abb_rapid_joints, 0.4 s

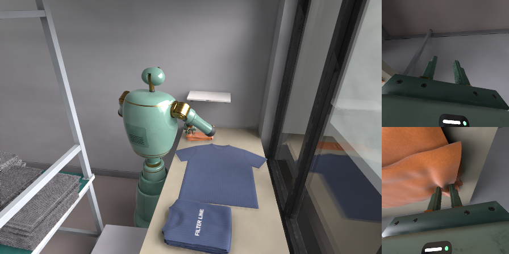R joints 45 32 -70 104 50 -83 73, 475 -98 827, 44 16 -88, -34 94 0, 21. L joints 38 44 -81 128 53 -105 116, 318 159 813, 31 1 -95, -2 100 0, 39. Torso joints 364. Base. Camera -1192 -948 1877, 79 40 -47, 46 -89 1
T_ROB_R: MoveAbsJ [44.8,31.8,-70.4,103.9,50.0,-82.7,72.6], vmax, fine, tool0;
T_ROB_R: g_MoveTo 20.7;
T_ROB_L: MoveAbsJ [37.7,44.2,-80.7,127.8,53.3,-104.6,115.6], vmax, fine, tool0;
T_ROB_L: g_MoveTo 39.4;
Set_torso [363.9];
Set_base [0.0,0.0,0.0];

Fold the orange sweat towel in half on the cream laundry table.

T_ROB_R: MoveAbsJ [44.8,32.2,-70.4,103.3,50.2,-81.9,71.8], vmax, fine, tool0;
T_ROB_R: g_MoveTo 9.3;
T_ROB_L: MoveAbsJ [37.8,44.1,-80.6,127.8,53.5,-104.7,115.6], vmax, fine, tool0;
Set_base [-0.1,-0.1,0.0];
